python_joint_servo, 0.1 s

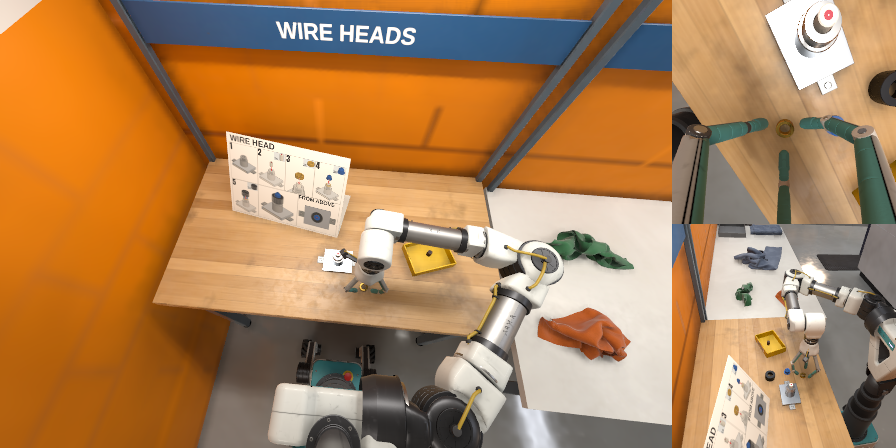R joints 99 40 -88 124 -85 92 -38, 366 -69 32, -1 0 -100, 55 -84 0, 49, tips 0 -31 199, 27 16 200, -26 15 200. Torso joints 279. Base. Head 5 62. Camera 126 -1 905, 46 4 -88, 9 -100 0
arm.servo_j([1.728, 0.692, -1.528, 2.167, -1.485, 1.614, -0.670])
arm.gripper.move(0.049)
arm.move_thumb(0.000, -0.031, 0.199)
arm.move_index(0.027, 0.016, 0.200)
arm.move_middle(-0.026, 0.015, 0.200)
torso.move(0.279)
base.move(0.000, 0.000, 0.000)
head.move(0.085, 1.083)

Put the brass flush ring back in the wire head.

arm.servo_j([1.705, 0.690, -1.543, 2.167, -1.516, 1.599, -0.670])
arm.gripper.move(0.040)
arm.move_thumb(0.000, -0.026, 0.199)
arm.move_index(0.023, 0.013, 0.200)
arm.move_middle(-0.021, 0.012, 0.200)
